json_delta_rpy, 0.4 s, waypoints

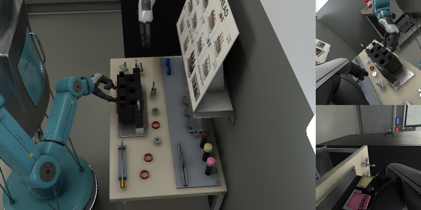R 377 26 106, 69 -2 -72, 2 100 -1, 29, tips 15 16 125, 15 78 125, 6 43 74. L 509 226 217, 0 0 -100, 0 100 0, 96, tips 15 12 123, 21 -106 124, 4 -106 125. Base. Camera 447 -846 1075, 7 64 -77, 100 -9 2

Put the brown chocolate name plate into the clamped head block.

{"right": {"position": {"x": -10.9, "y": -22.6, "z": 21.9}, "thumb": {"thumb_x": 0.0, "thumb_y": 0.6, "thumb_z": 0.2}, "index": {"index_x": -0.1, "index_y": -0.7, "index_z": 0.6}, "middle": {"middle_x": -0.1, "middle_y": 0.5, "middle_z": 0.8}}, "base": {"forward": -0.2, "left": 0.0, "turn_left": 0.0}}
